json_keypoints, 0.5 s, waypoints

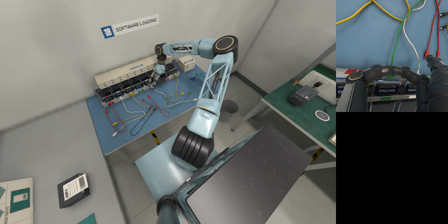R 693 -236 854, -14 22 -97, -10 97 23, 0, tips 0 -12 159, 30 96 176, 0 7 162, -30 96 175. Base. Camera -3 163 1630, 44 -31 -85, -57 -82 0
{"arm": {"points": [709.5, -262.7, 970.1, 693.7, -246.1, 851.8, 691.8, -226.8, 856.5], "thumb": [0.0, -12.2, 159.5], "index": [30.3, 95.7, 176.1], "middle": [0.0, 6.7, 161.9], "ring": [-30.3, 96.0, 175.5]}, "base": [0.0, 0.0, 0.000]}

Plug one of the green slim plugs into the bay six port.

{"arm": {"points": [707.9, -261.8, 971.0, 692.9, -253.4, 850.8, 689.3, -217.9, 859.4], "thumb": [0.0, -20.3, 157.5], "index": [30.3, 124.9, 156.7], "middle": [0.0, 18.5, 160.3], "ring": [-30.3, 124.7, 156.7]}, "base": [-0.2, 0.0, 0.000]}
